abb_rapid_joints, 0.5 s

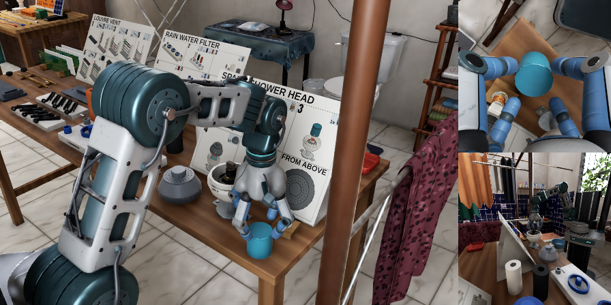R joints 127 -99 24 96 0 60 -89, 314 -326 858, 0 0 -100, 49 87 0, 65, tips 0 -42 157, 41 0 157, 0 43 158, -43 0 158. Torso joints 494. Base. Camera -383 -409 1446, 84 18 -51, 20 -98 -2
MoveAbsJ [127.2,-98.6,23.5,96.4,0.2,60.0,-89.5], vmax, fine, tool0;
g_MoveTo 65.5;
Set_thumb [0.0,-41.7,156.8];
Set_index [41.1,0.0,157.2];
Set_middle [0.0,42.8,157.5];
Set_ring [-42.8,0.0,157.7];
Set_torso [493.7];
Set_base [0.0,0.0,0.0];

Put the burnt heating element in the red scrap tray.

MoveAbsJ [120.2,-96.8,18.7,82.9,0.6,78.5,-84.5], vmax, fine, tool0;
g_MoveTo 65.2;
Set_thumb [0.0,-41.9,157.8];
Set_index [42.2,0.0,157.2];
Set_middle [0.0,42.2,157.5];
Set_ring [-43.6,0.0,157.7];
Set_base [-0.1,0.0,0.0];
